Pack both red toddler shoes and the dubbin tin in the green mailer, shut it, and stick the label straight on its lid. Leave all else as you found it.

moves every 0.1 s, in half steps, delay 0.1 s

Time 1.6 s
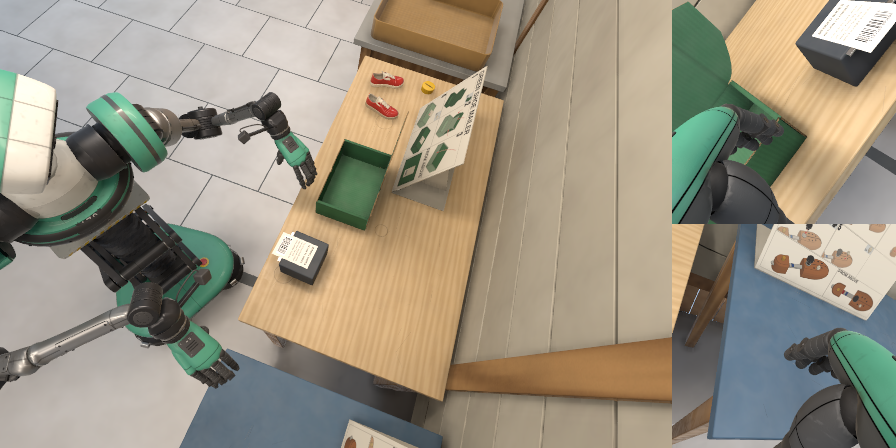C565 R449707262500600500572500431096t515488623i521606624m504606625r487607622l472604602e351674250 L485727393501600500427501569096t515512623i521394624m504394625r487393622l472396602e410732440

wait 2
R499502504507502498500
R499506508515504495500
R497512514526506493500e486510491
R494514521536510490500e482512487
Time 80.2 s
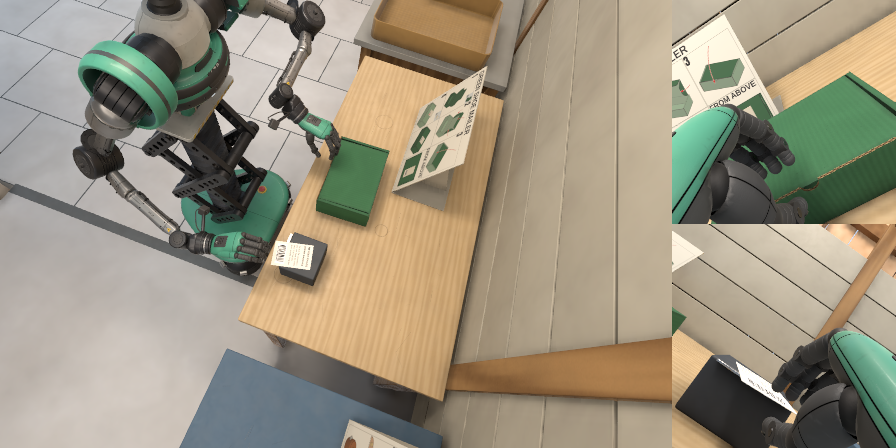C565 R468738333581558490557418493023t515528624i521566625m504566625r488566621l473569610e352715387 L513727413526593474412534533030t515476624i521431625m504431625r488430622l472428610e493688519

R543500493i500495500r500496500 L548492514511532500500
R525500497t500504500i500495500m500495500r500495500l500494500 L551490517513536499500
R509500499t500504500i500495500m500495500r500495500l500494500 L551490519513536499500
Rt500504500i500495500m500495500r500495500l500494500 L552490520511536500500
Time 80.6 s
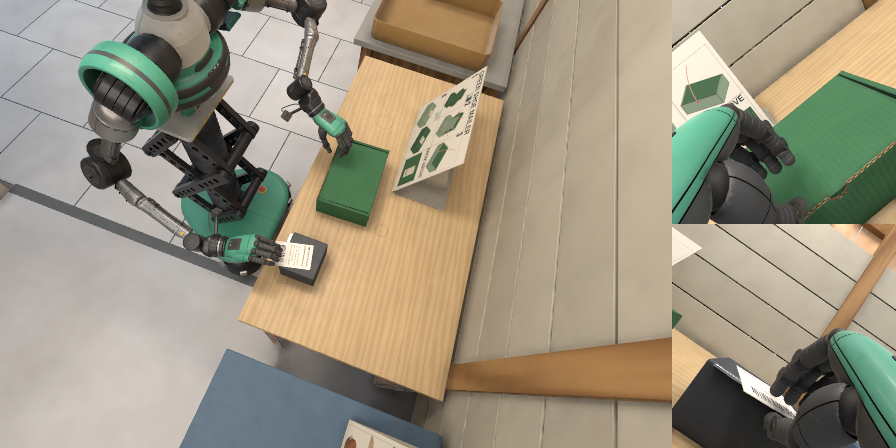C565 R475739331581558490557419492012t515533624i521560625m504560625r488561621l472562610e356716383 L522726416521595477422530555030t515476624i521431625m504431625r488430622l472428610e494679527

Rt500504500i500495500m500495500r500495500l500494499 L551490517511534500500
Rt500504500i500494500m500495500r500495500l500495499 L542492514509528499500
Rt500504500i500494500m500495500r500495500l500496500 L531494509507520498500
Rt500505500i500499500m501500500r500496500 L517496506504510500500
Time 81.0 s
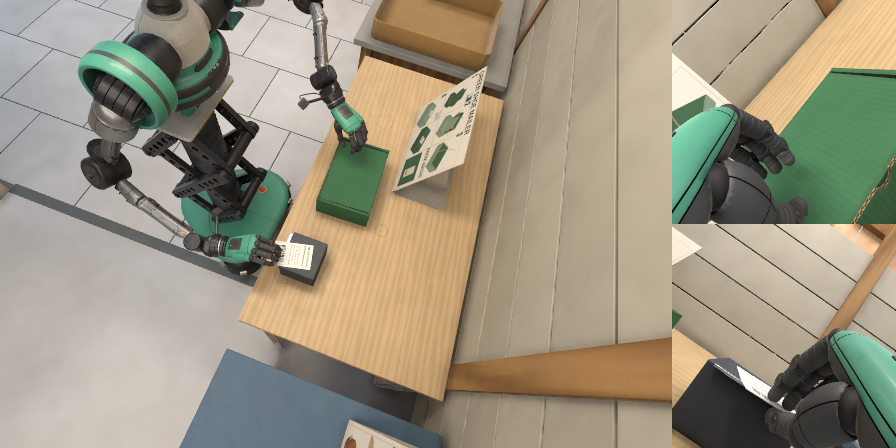C565 R475739331581558490557418493003t515536625i521554626m504555626r488554622l472554609e355716383 L532724419516597480436526573030t515476624i521431625m504431625r488430622l472428610e495672531

Rt500505498i500496498m500498499r500494500l500496500
Rt501510496i499494497m500497498
Rt502515494i499492497m500495498r500498499 L500500500500500500500
Rt502517494i499494497m500497499r500497499
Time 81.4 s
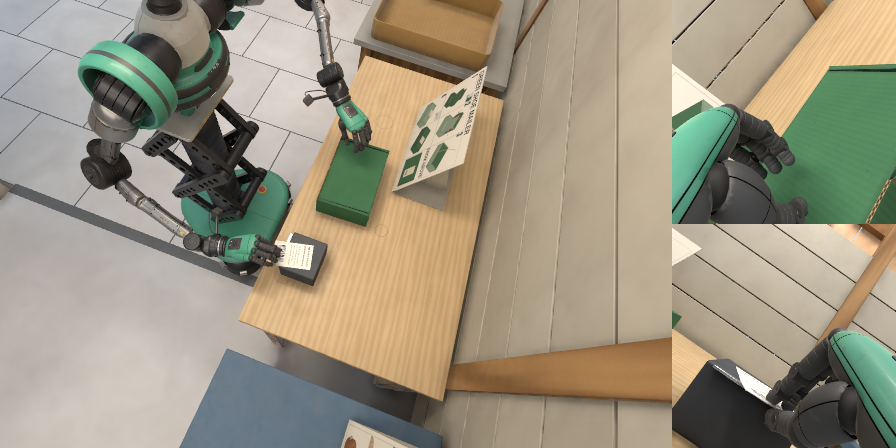C565 R475738332581558490557418493001t515536625i521551626m504553625r487550622l472550609e356716383 L533723420516597481439525575030t515476624i521431625m504431625r488430622l472428610e495672531

Ri500494497
Ri500494497r501497499
Rt502514495i500494497r501496498
Ri499494497 L501500498
Ri499494497 L501500496
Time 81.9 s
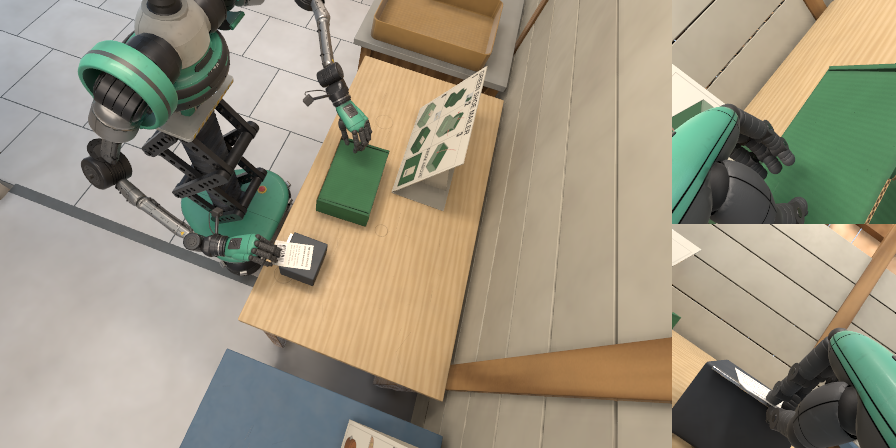C565 R475738332581557490557418493000t515538624i521551626m504553625r487550622l472550609e356716383 L533723420516597481439525575030t515476624i521431625m504431625r488430622l472428610e495672531

hold
hold
hold
R500492500 L511498504503508499500e504482501
R500480500 L524496509506518500500e506472500
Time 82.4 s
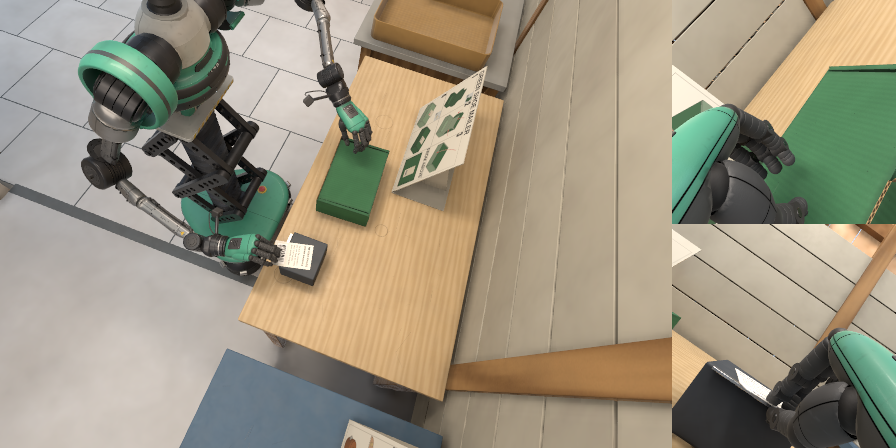C565 R475738332581557490557418493000t515538624i521551626m504553625r487550622l472550609e356716383 L533724420516597481439525575030t515476624i521431625m504431625r488430622l472428610e495672530

R502470501 L538494512511526500500e510464497
R502464501 L546492515511532500500
R504456500 L551490517511534498500
R509448499 L553488518513534499500
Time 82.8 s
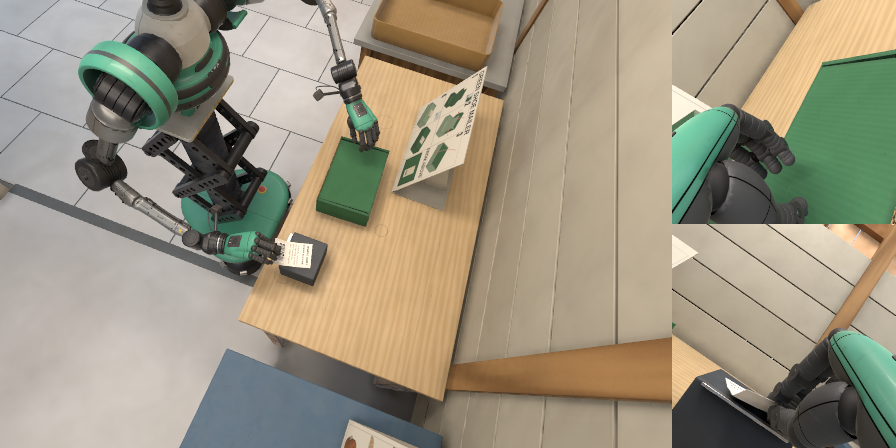C565 R476732332581558490557419493000t515540623i521550625m503553625r488547620l472550609e352713379 L541722422513598485455519587030t515476624i521431625m504431625r488430622l472428610e497663529

R509442499t502511496i500496498m501497498 L552490515513534499500
R504438500 L552490515513536499500
R499432502 L550492515511536500500
R500430506 L546490513511534500500
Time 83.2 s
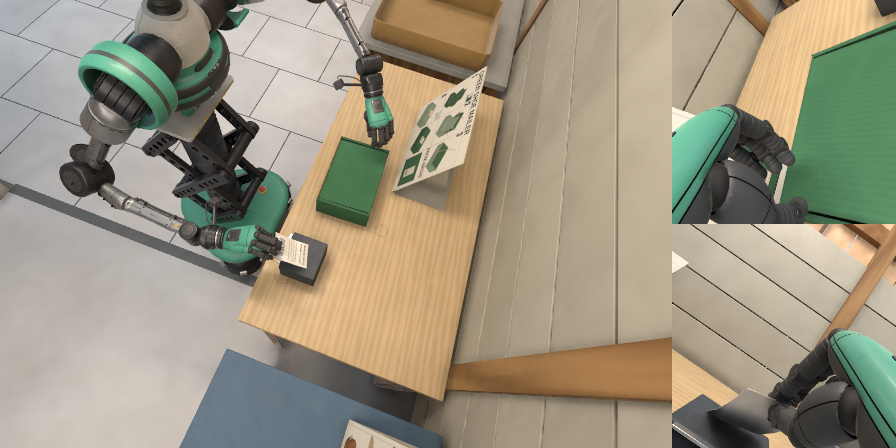C565 R477719331581558490558419492000t515540623i521550625m504553625r488546620l472550609e347706369 L552720426511599492478511597030t515476624i521431625m504431625r488430622l472428610e500663523

R519440524500502500500 L538492512509528499500
R543454544499504502500 L529494509507522498500
R562472562500504504500 L515498506504512500500
R574486571502506505500e563446385 L506500502503504499500
